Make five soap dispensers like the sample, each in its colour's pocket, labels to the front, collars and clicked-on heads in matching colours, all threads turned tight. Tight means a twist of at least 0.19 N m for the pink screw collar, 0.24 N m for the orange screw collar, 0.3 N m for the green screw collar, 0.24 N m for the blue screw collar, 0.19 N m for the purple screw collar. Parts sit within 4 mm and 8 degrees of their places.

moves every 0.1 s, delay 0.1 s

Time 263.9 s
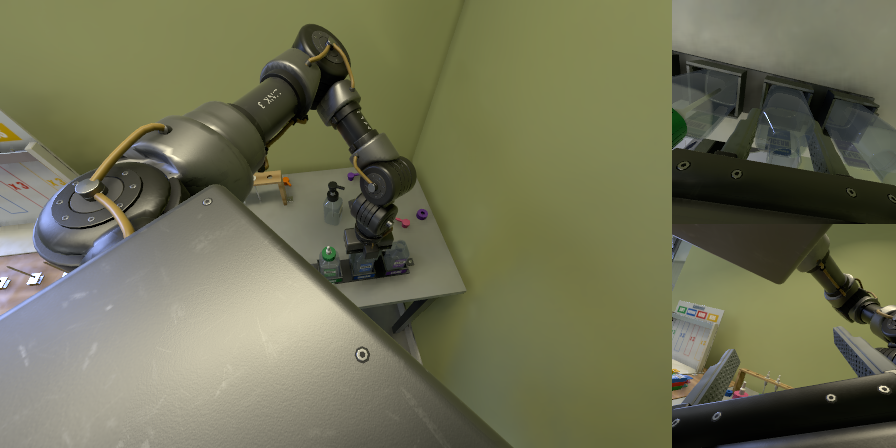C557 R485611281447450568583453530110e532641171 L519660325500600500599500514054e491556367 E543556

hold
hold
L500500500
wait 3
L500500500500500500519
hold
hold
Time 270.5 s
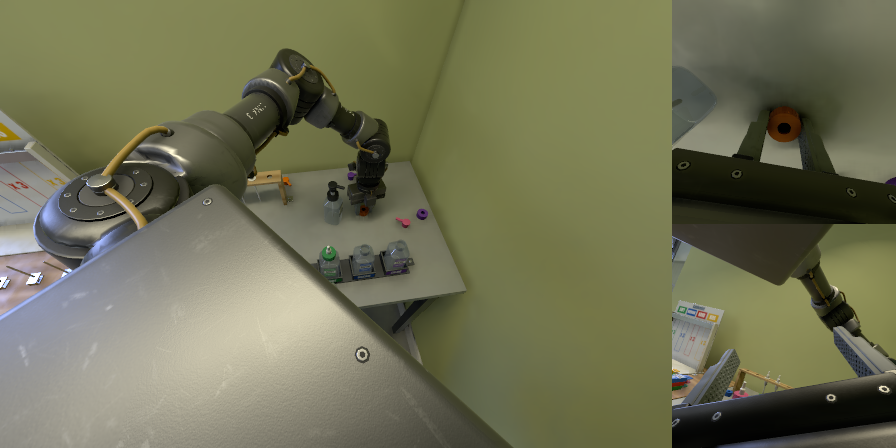C557 R485610281447450568583453530110e532641171 L524675378500600500596500528035e477564370 E543556

L500445495500497500500
L502442488500491500500e489461505
L503447478500484500500
L506453464499473501500
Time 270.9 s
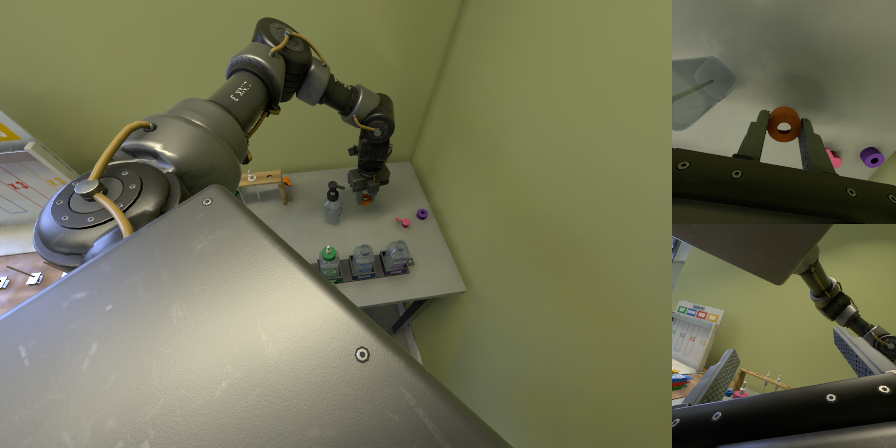C557 R485611281447450568583453530110e532641171 L524658376501600500595499532035e473554372 E543556

L507458452499464501500
L509464442499456500500
L509470436500453500500e518487496
L510474432500450500500e530488492
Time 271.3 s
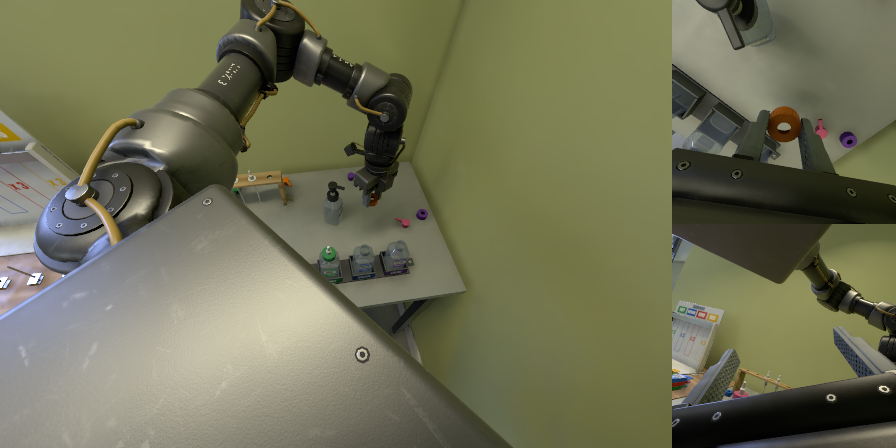C557 R485611281447450568583453530110e532641171 L526642360500600500573499568035e473546372 E543556

L511475431499449501500e538481489
L511476433499450501500e543476485
L510477436499453500500e547468479
L507483448499462500500e540471479
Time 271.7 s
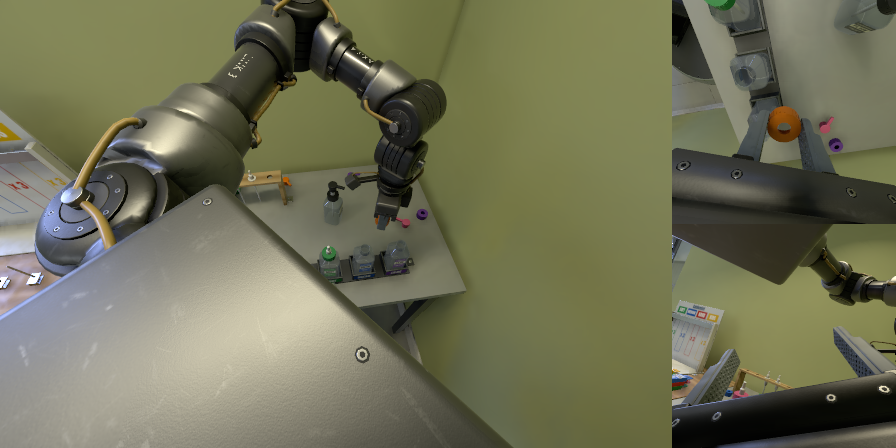C557 R485611281447450568583453530110e532641171 L530632336500600501518499598035e486539368 E543556

L504488464499473500500
L502495481499485500500
L501498492
L500500499
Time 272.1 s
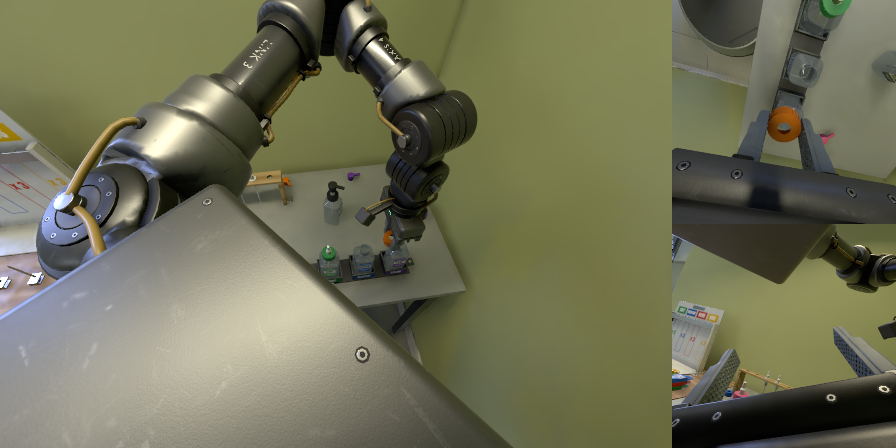C557 R485611281447449568583453529110e532641171 L532627321500600501479499598035e497531363 E543556

hold
hold
hold
B500500501
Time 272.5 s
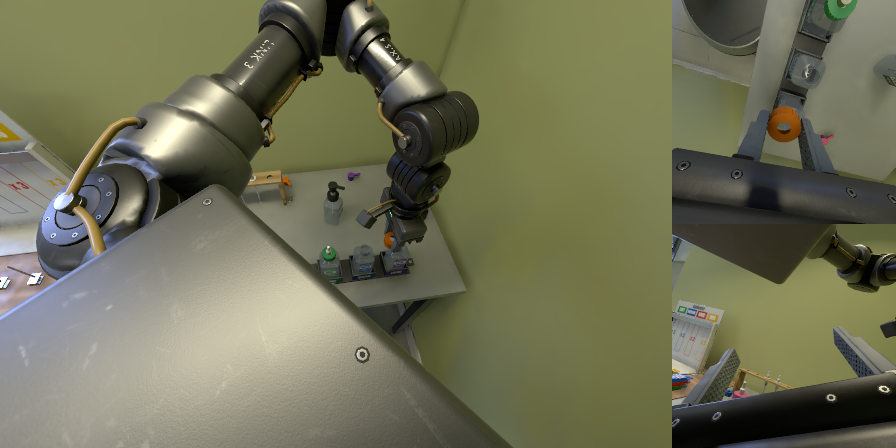C557 R485611281447450568583453530110e532641171 L532627320500600500478500598035e497531362 E543556

B499500508
B497500520
L499500500 B495500537
B494500551
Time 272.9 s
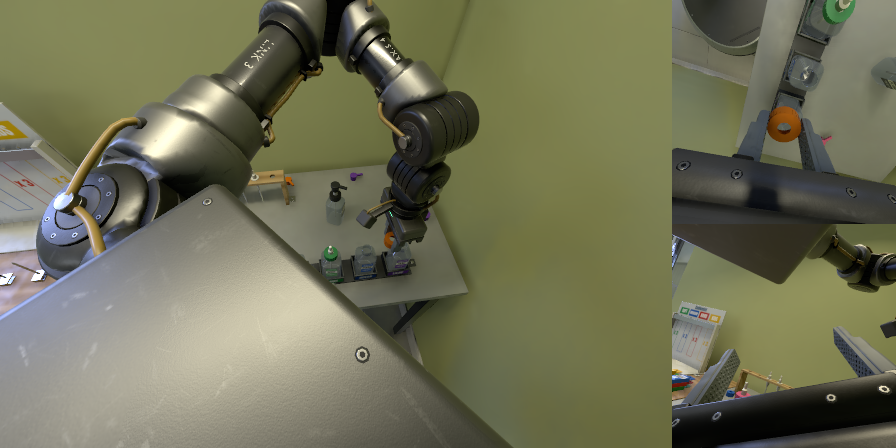C557 R485611281447450568583453530110e531641171 L532627320500600500478500598035e497531362 E543556

L497500500 B493500562
R498500500 B491499571
B490499577
B490499579
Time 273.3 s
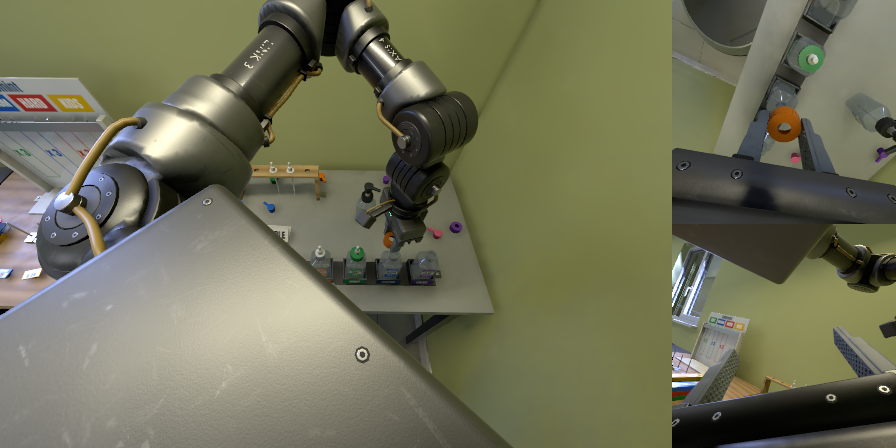C557 R485611281447450568583453530110e532641171 L532627320500600500478500598035e497531362 E543556

B490499576
B491499571
B492499564
B494500553
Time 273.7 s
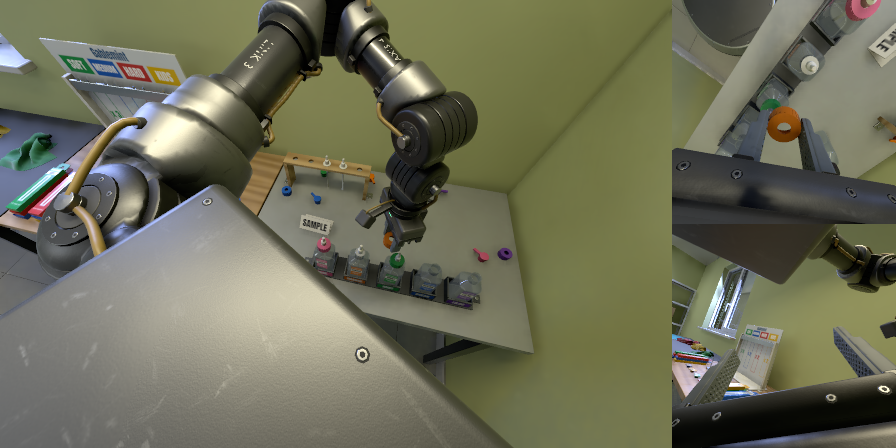C557 R485611281447450568583453530110e532641171 L532627320500600500478500598035e497531362 E543556

B495500541
R501500500 B497500525
L502500500
R502500500
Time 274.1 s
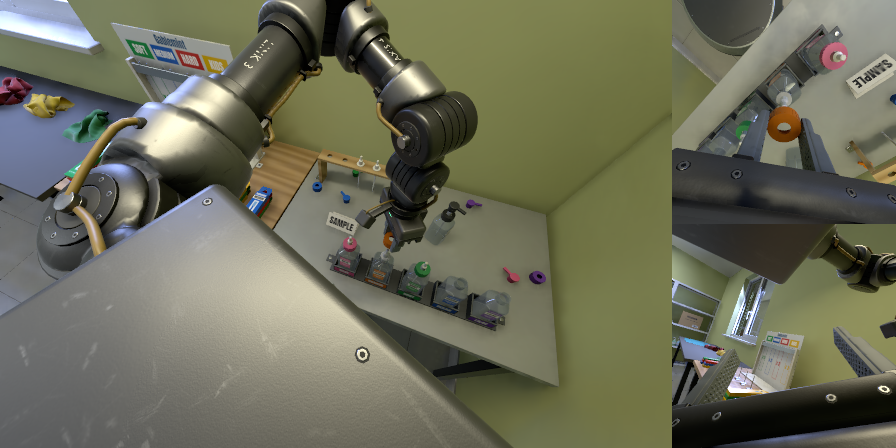C557 R485611281447450568583453529110e532641171 L532627320501600500478500598035e498532362 E543556

hold
hold
hold
L499501500
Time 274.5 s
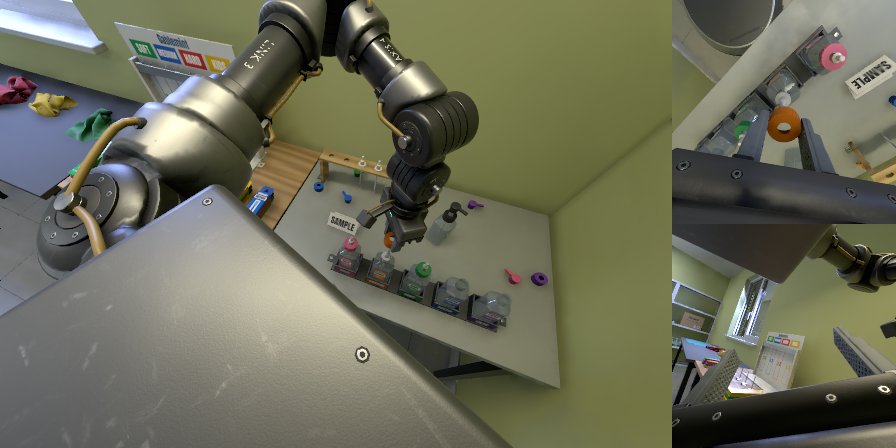C557 R485611281447450568583453530110e531641171 L532627320500600500478500598035e497531362 E543556

L500506500
L501511500
L501515499
L500515499
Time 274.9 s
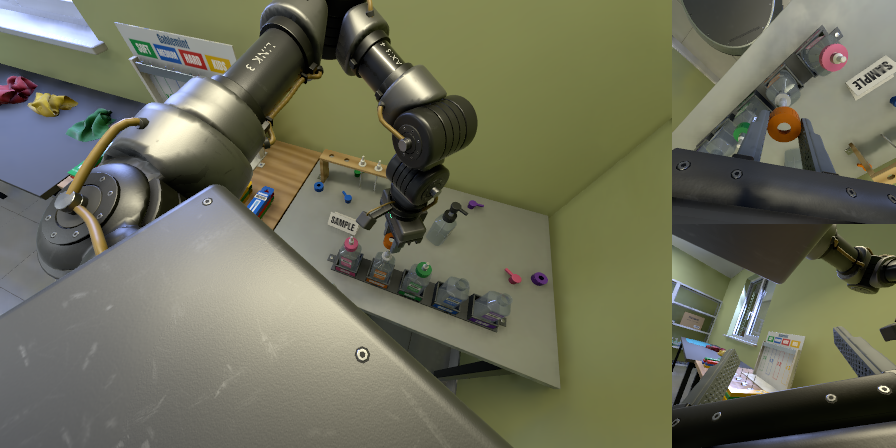C557 R485611281447450568583453530110e532641171 L532629320500600500478500598035e498533362 E543556

L499510499
L500504500
hold
L500500500
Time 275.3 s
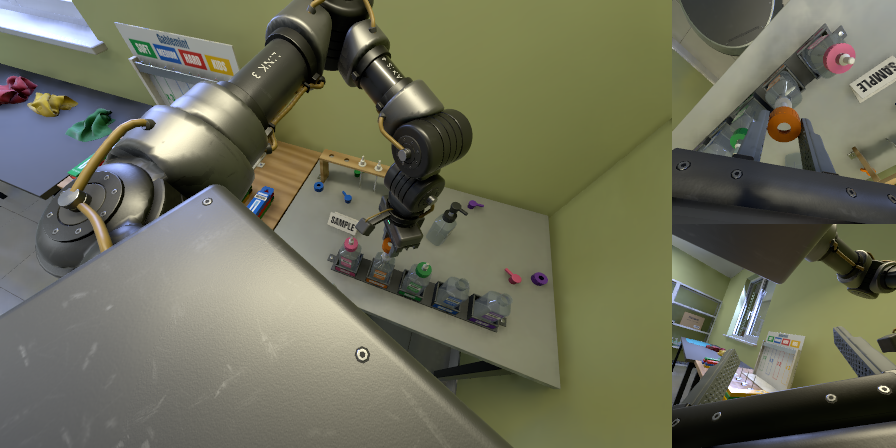C557 R485611281447450568583453530110e532641171 L532633320500600500478500598035e499537362 E543556

hold
L500504500
L501512500
L501520499
L501525499
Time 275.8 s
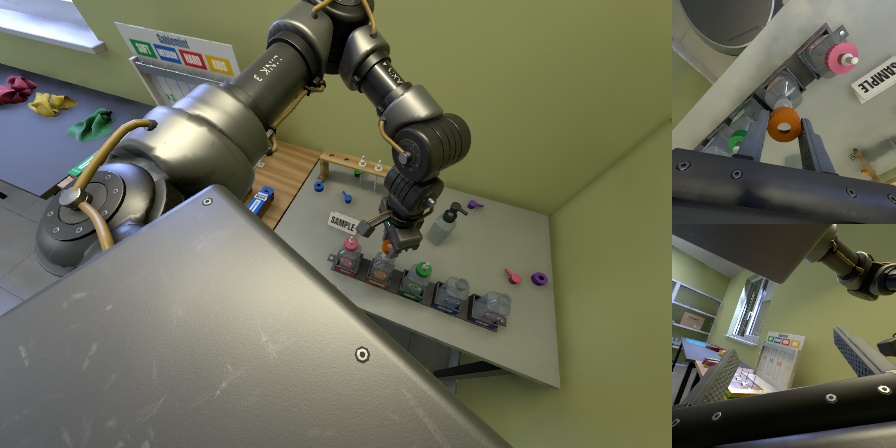C557 R485611281447450568583453530110e532641171 L532636320500600500478500598035e499538363 E543556

L500523500
L500518500
L500511500500500500500
hold
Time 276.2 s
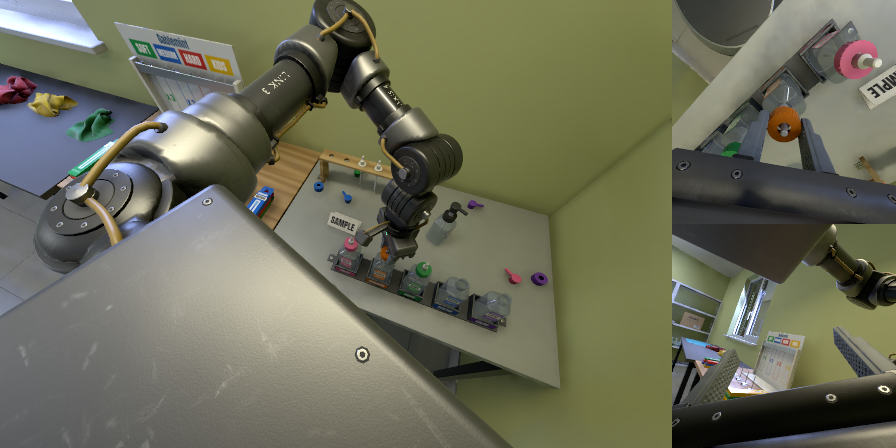C557 R485611281447450568583453530110e532641171 L532644320500600500478500598035e500546362 E543556

L500502500
L499501500
L499502500
L499504500
hold
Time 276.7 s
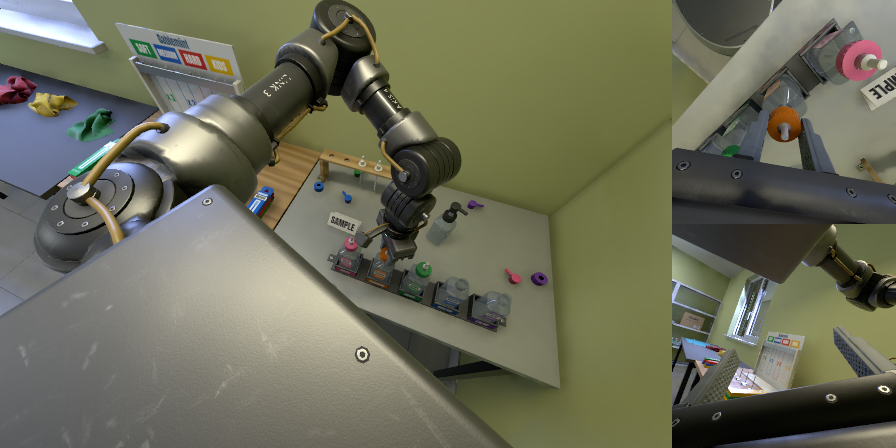C557 R485611281447450568583453530110e532641171 L532645320500600500478500598035e500547363 E543556

L500504500
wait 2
L500502500
L499499500
hold
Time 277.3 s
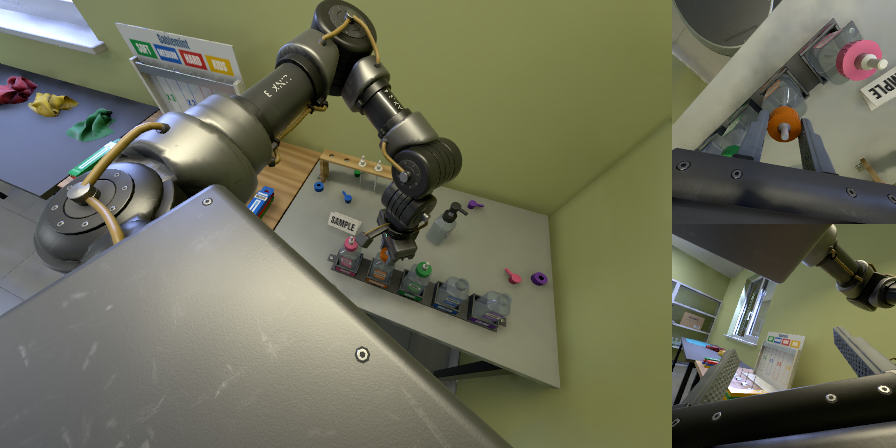C557 R485611281447450568583453529110e532641171 L533645320500600501478499598035e501547363 E543556

L499499501
L500500501
L500502500
L500503500
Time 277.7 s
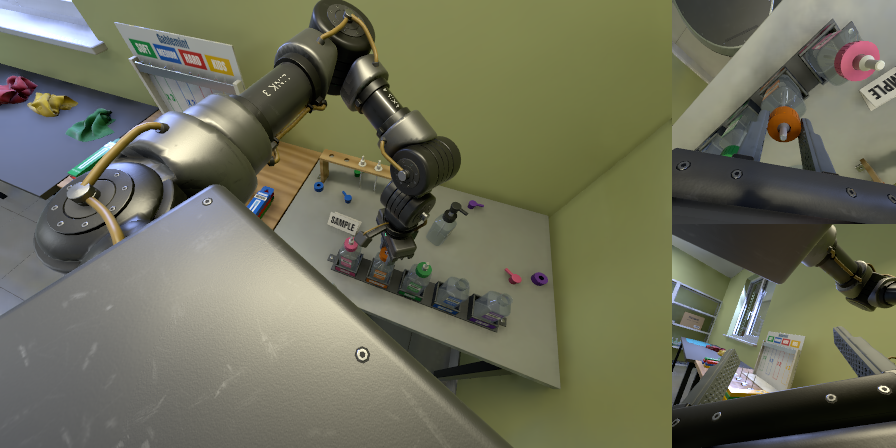C557 R485611281447450568583453530110e532641171 L532644320500600500478500598035e500547363 E543556

L500504500
hold
hold
L499502500
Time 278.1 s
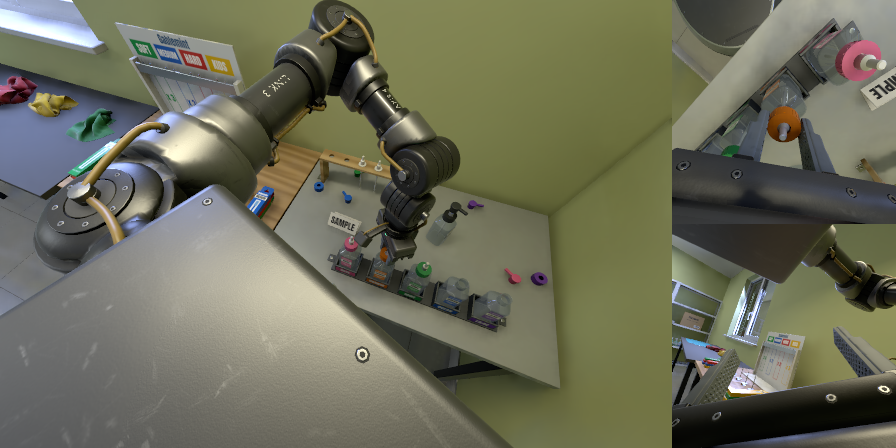C557 R485611281447450568583453529110e532641171 L533645320500600500478500598035e500547363 E543556

L499499500
L500499500e502496499
L501499500e502496499
L501501500e502498499
L501502500
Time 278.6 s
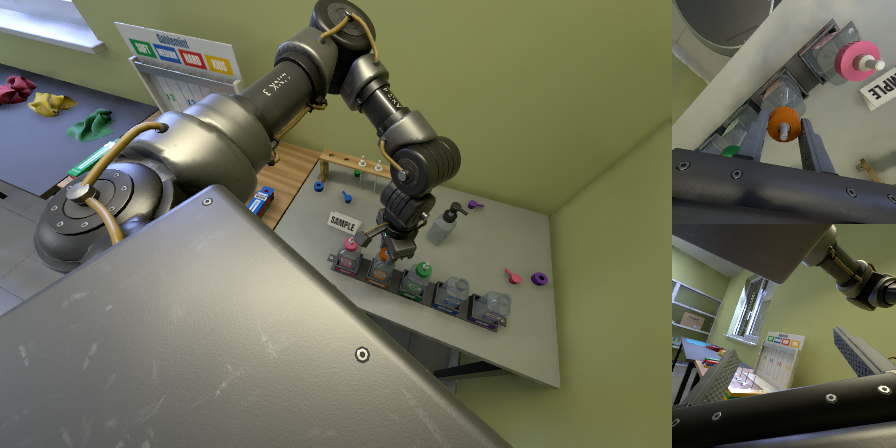C557 R485611281447450568583453530110e532641171 L532644320500600500478500598035e500546362 E543556

L500503500
L500503500
L500502500
hold
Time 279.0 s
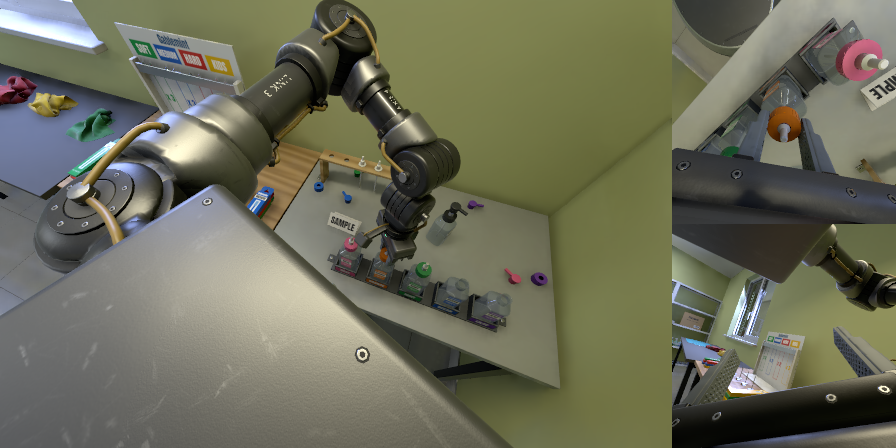C557 R485611281447450568583453530110e532641171 L532646320500600500478500598035e501547362 E543556

hold
L500501499500518500500
L500501500499537500500
L500501500499553500500
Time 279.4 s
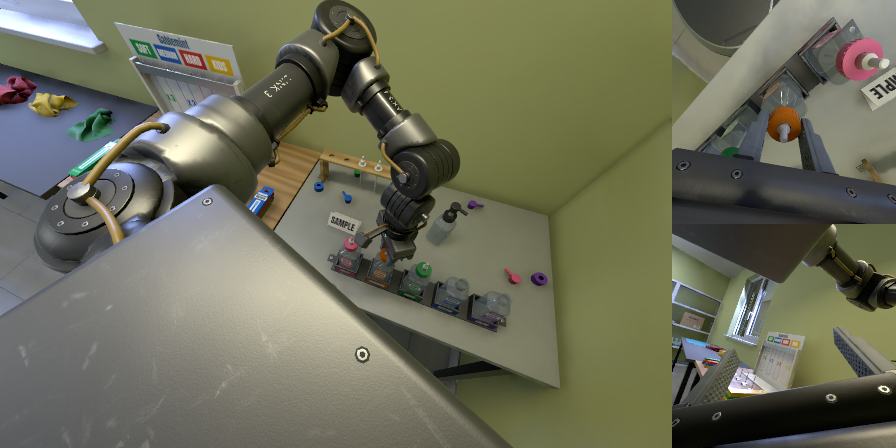C557 R485611281447450568583453530110e532641171 L532646320500600500483500599035e501547363 E543556

L500501500500559500500e503494498
L500501500500562500500
L500501500500563500500
L500501500500562500500
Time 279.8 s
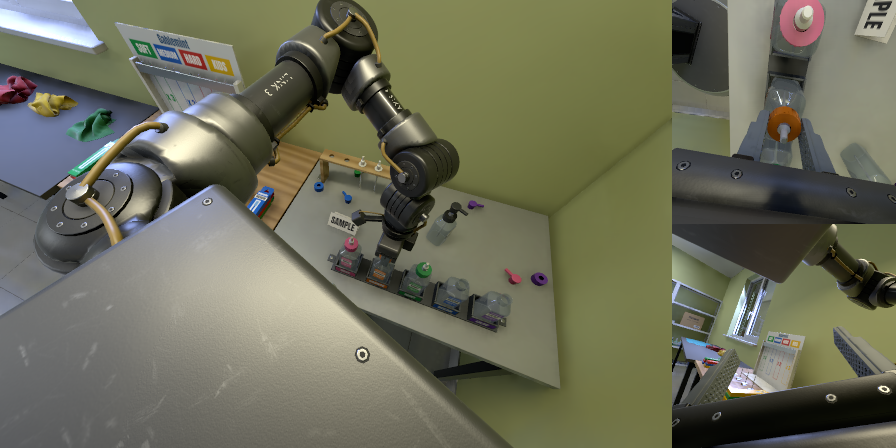C557 R485611281447450568583453530110e532641171 L533646320500600500554500584035e501546362 E543556

L500501500501563500500e505495497
L500501500501563500500
L501501500501564500500
L501501500500563500500e503495498
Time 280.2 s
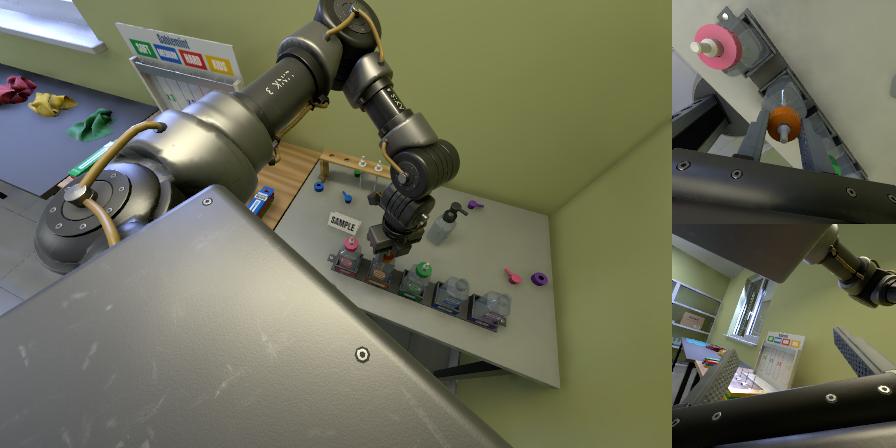C557 R485611281447450568583453530110e532641171 L532646320500600500598500519035e502544362 E543556

L501501501500563500500
L501501501500563500500
L501501500500563499500
L501501500500563499500e502496498
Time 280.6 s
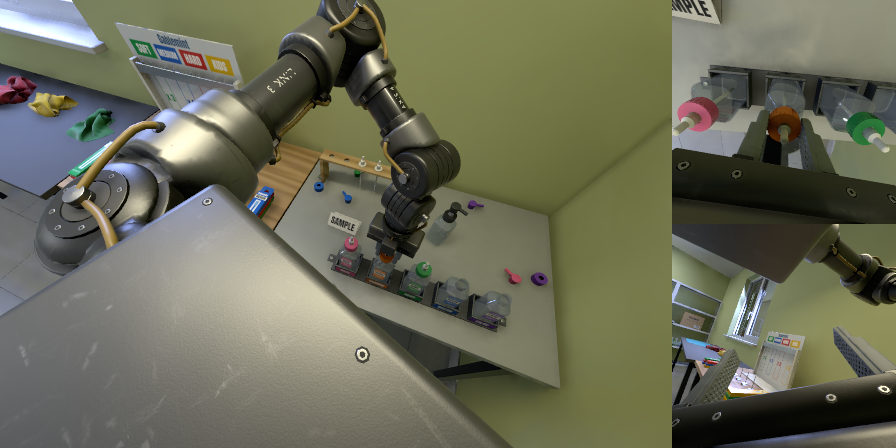C557 R485611281447450568583453530110e532641171 L532646320499600500581501442035e503542361 E543556

L501501500500563499500
L501501500500563500500
L501501500500563500500e503495498
L501501500500563500500
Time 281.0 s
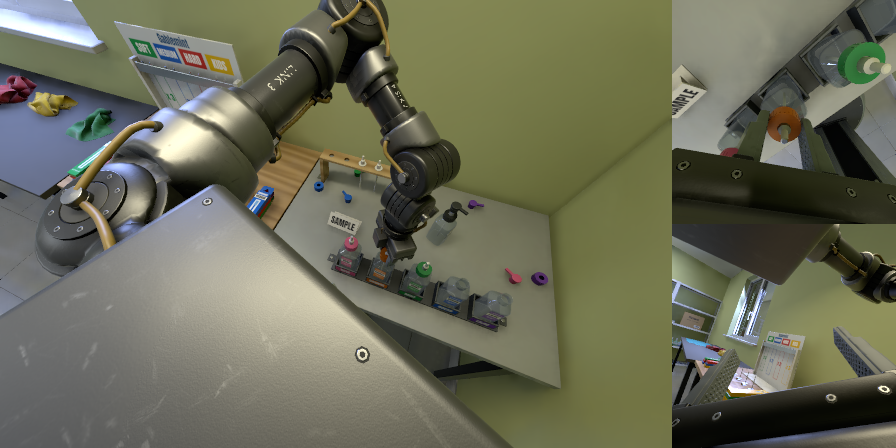C557 R485610281447450568583453530110e532641171 L532646320500600500513500401035e504541360 E543556

L501501500499563499500
L501501500499562499500e502497497
L501501500500563499500
L501501500500563500500e498505502
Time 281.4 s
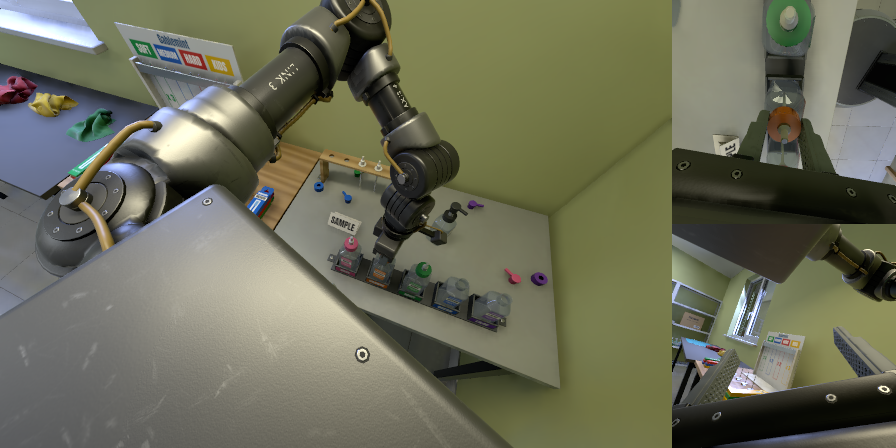C557 R485611281447450568583453529110e532641171 L532646320500600500437500423035e505539360 E543556

L501501500500564500500
L501501500500563500500
L500501500500562499500
L501501500500559499500
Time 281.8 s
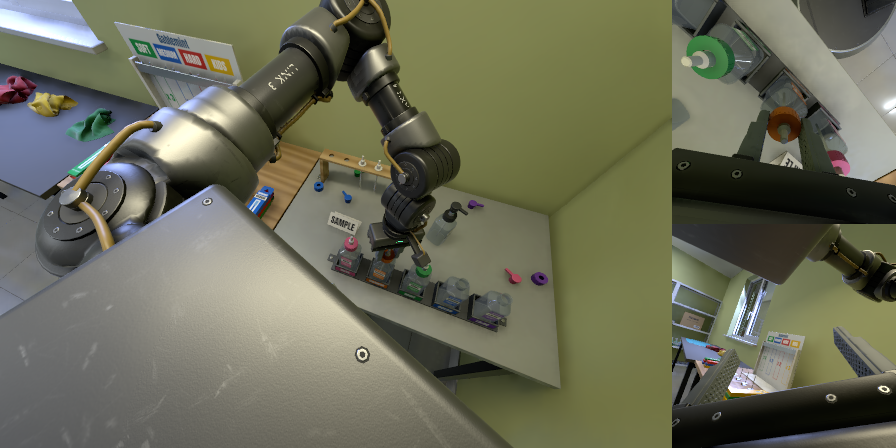C557 R485611281447450568583453530110e532641171 L532646320500600500400499493035e504540360 E543556

L501501500500551500500e502495499
L501501500500534500500
hold
hold
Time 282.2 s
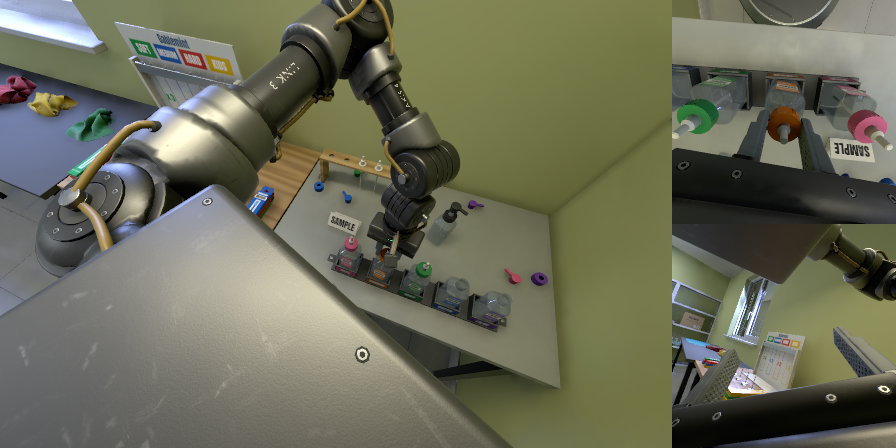C557 R485611281447450568583453529110e532641171 L532646320499600500417500555035e505539359 E543556

hold
L501501500500500499510
L501501500500500499507
hold
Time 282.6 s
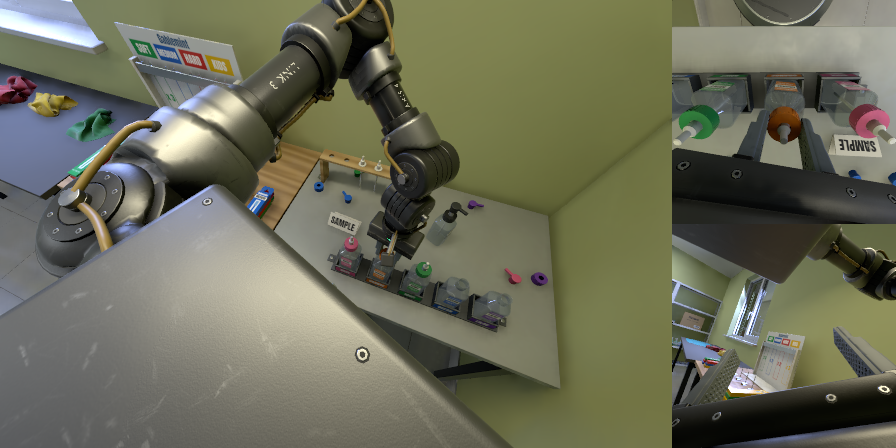C557 R485611281447450568583453530110e532641171 L532646320500600500419500558035e505538359 E543556

L500501500500499500500
L500500500500496500500
L500499500500481500500
L500499500500463500500
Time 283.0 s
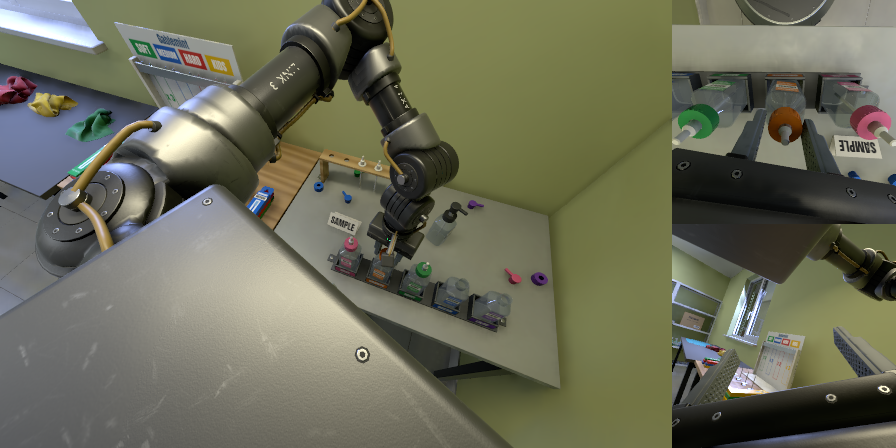C557 R485611281447450568583453530110e532641171 L532647320500600500417500555042e505539359 E543556

L500500500500448500500
L499501500500440500500e499503501
L500500500500436500500
L500500499500436500500
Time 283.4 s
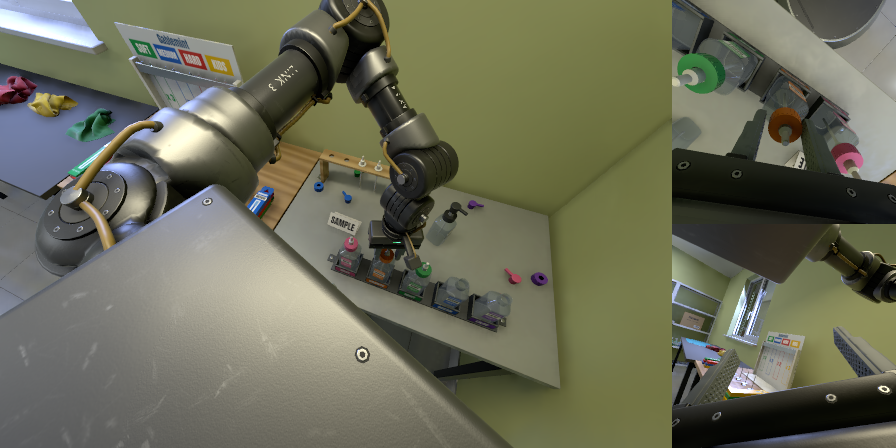C557 R485611281447450568583453530110e532641171 L532647320500600500400500491042e504541360 E543556

L500500499500436500500
L500500500500436500500
L500500501500435500500e498505501
L500500500500435500500
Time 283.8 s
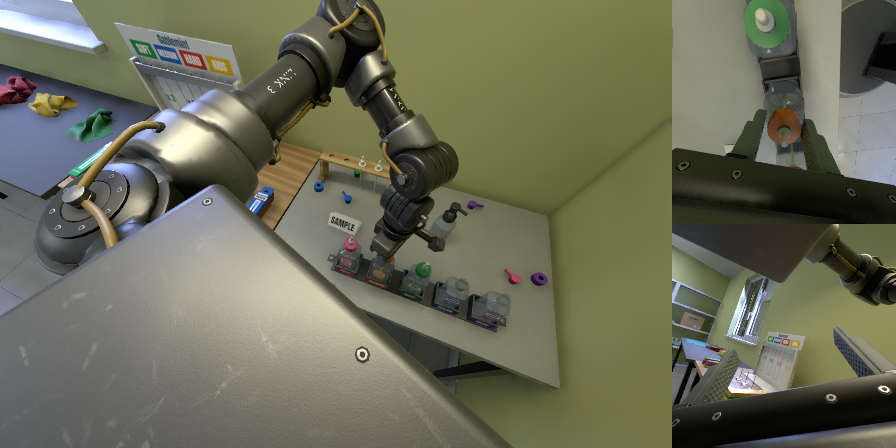C557 R485611281447450568583453530110e532641171 L533647320500600500439500421042e503543361 E543556

L500500500501436500500
L500499500500436500500e498504501
L500500500500435500500
L500500500500435500500
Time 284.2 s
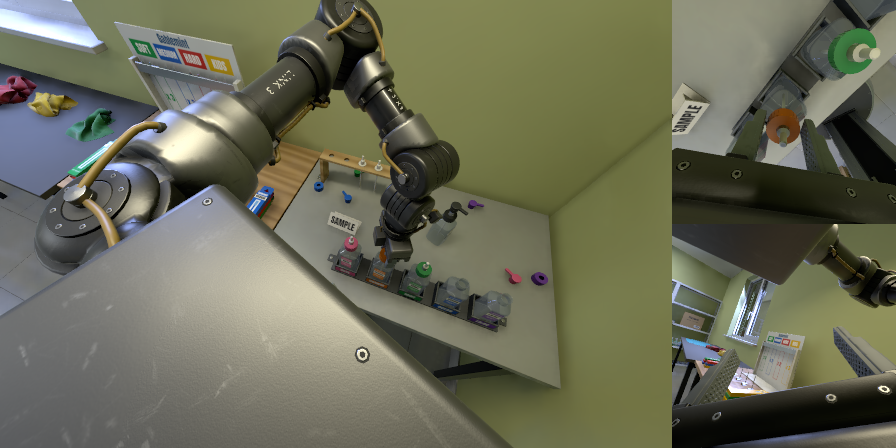C557 R485610281447450568583453530110e532641171 L532646320500600500518500402042e502544361 E543556

L500500500500436500500e500504500
L500500500500436500500
L500500500500435500500
L500500499500436500500
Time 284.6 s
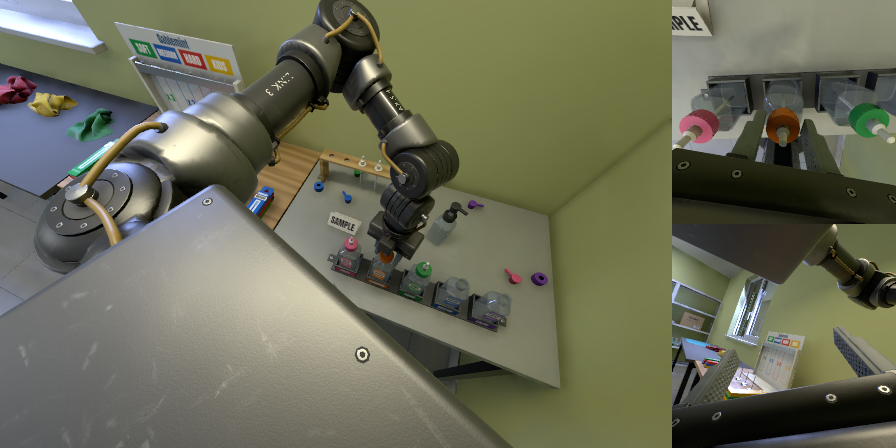C557 R485611281447450568583453530110e532641171 L532647320500600500585500448042e501546362 E543556

L500500500500436500500e501503499
Re500500500 L500500500500436500500
L500500500500436501500
L500500499500436500500
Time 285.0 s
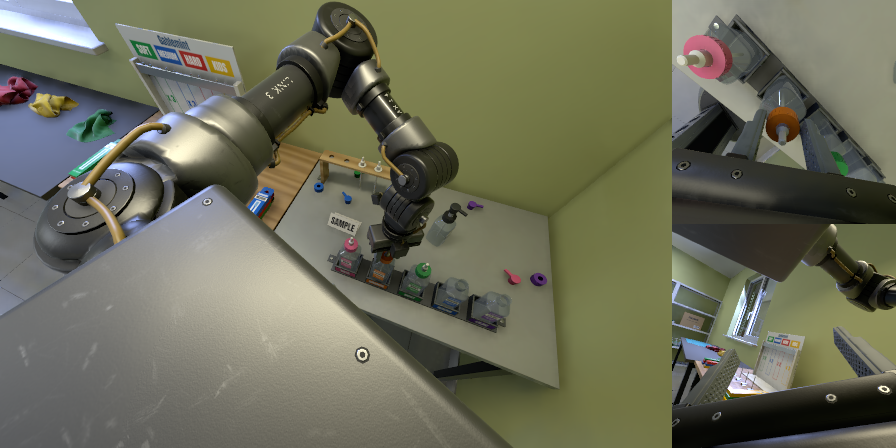C557 R485611281447450568583453529110e532641171 L533647320500600500596500528042e501548362 E543556

L500499500500436500500
L500500500500436500500e498505502
L500500500500436500500
L500500500500437500500
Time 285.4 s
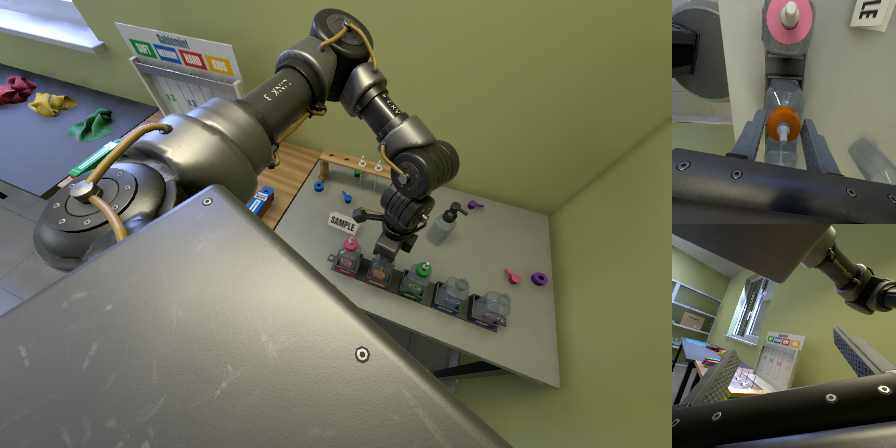C557 R485611281447450568583453530110e532642171 L532647320500600500544500590042e500550363 E543556

L500501500500447500500e499503501
L500500500500460500489
L500500500500478500500
hold
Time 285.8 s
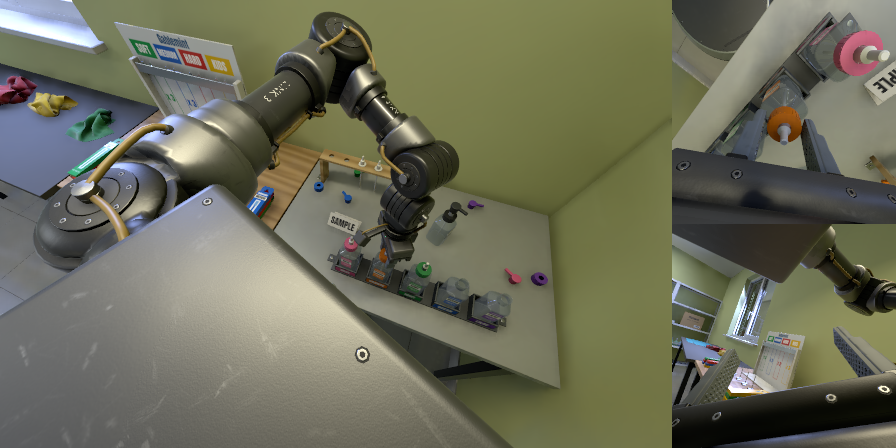C557 R485611281447450568583453530110e532641171 L533647320500600500482500598041e499551363 E543556

L500500500500498500500
L500500500500503500500
L500500500500518500496
L500500500500536500500
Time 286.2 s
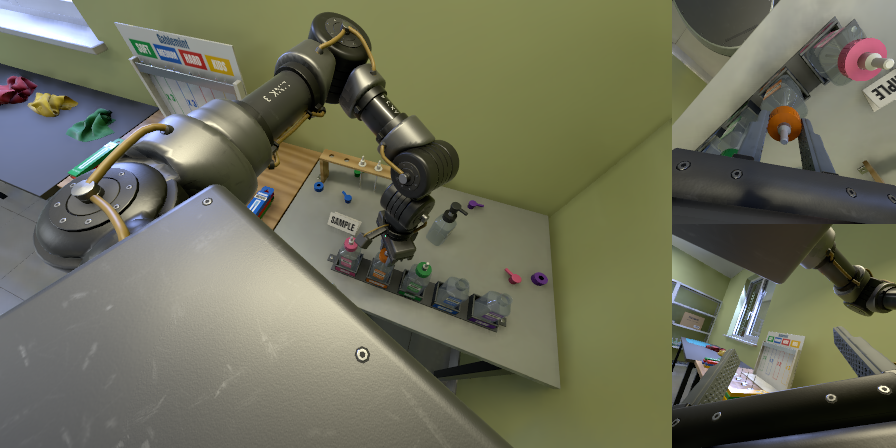C557 R485611281447450568583453530110e532641171 L533647320500600500480500598034e499551363 E543556

L500500500500551500500
L500500500500559500500e503495499
L500500500500562500500
L500500500501563500500
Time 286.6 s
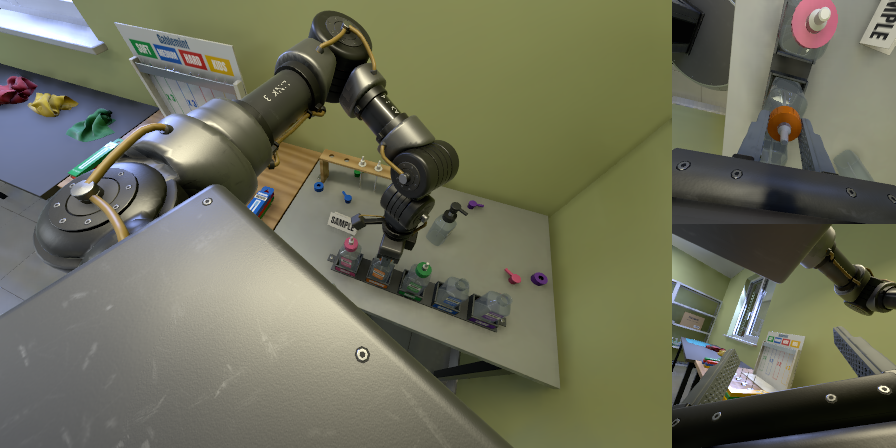C557 R485611281447450568583453529110e532642171 L532647320500600499544501590034e499551363 E543556

L500500500501563500500e504495498
Re499503500 L500500501500563500500
L500500501500563500500
L501500501500563499500
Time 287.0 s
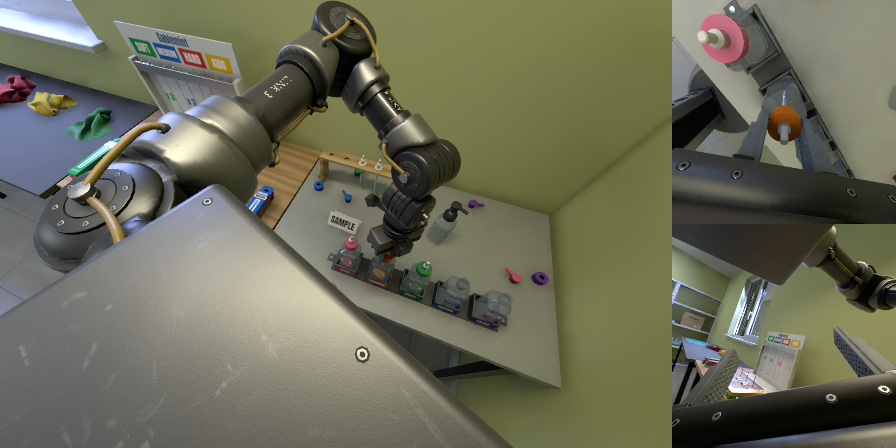C557 R485610281447450568583453530110e532642171 L532646320499600499596501529034e501548363 E543556

L501501501501563499500e504493498
L501500501500563499500
L501500501500563499500
L501500500500563499500
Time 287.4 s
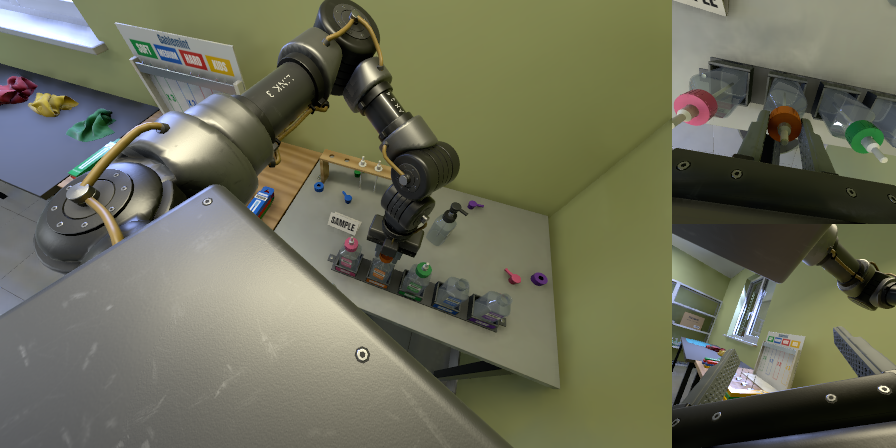C557 R485611281447450568583453529110e532641171 L532647320499600500587501451034e502547362 E543556

L501500500500563499500e503494498
L501501500500563499500
L502501500500563499500
L501501500500563499500
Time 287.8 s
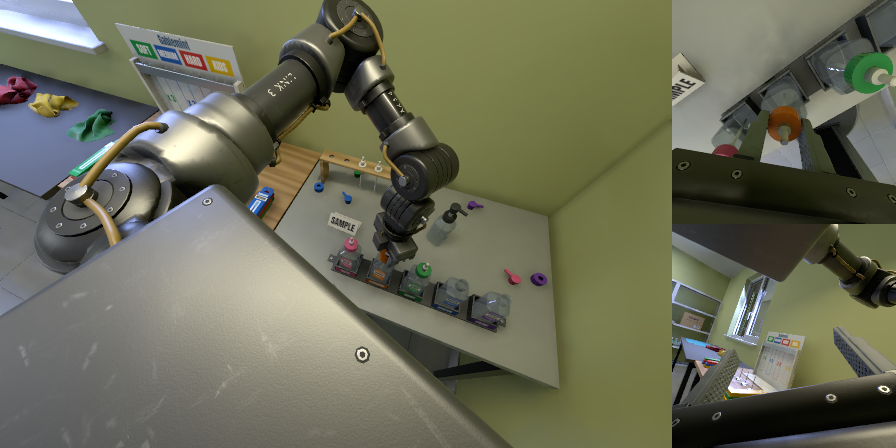C557 R485611281447450568583453529110e532641171 L532648320499600500523500403034e503545361 E543556

L501501500500563499500e501495499
L501501500499563500500
L501501500500564500500
L501501499500563500500
